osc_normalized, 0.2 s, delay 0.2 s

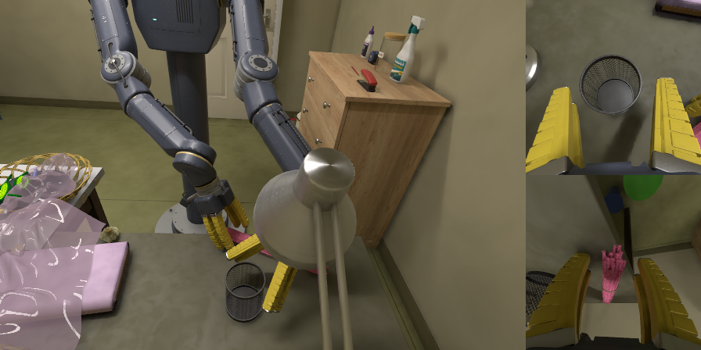R 640 285 13, 16 43 -89, -94 34 -1, 69. L 814 339 69, 46 -57 -68, -78 -62 0, 110. Camera 1135 347 588, -81 0 -59, -5 100 7

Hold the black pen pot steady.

[-0.003, -0.003, 0.002, 0.008, 0.008, -0.001, 0.58, 0.001, -0.002, -0.001, 0.000, 0.000, 0.000, -0.34]
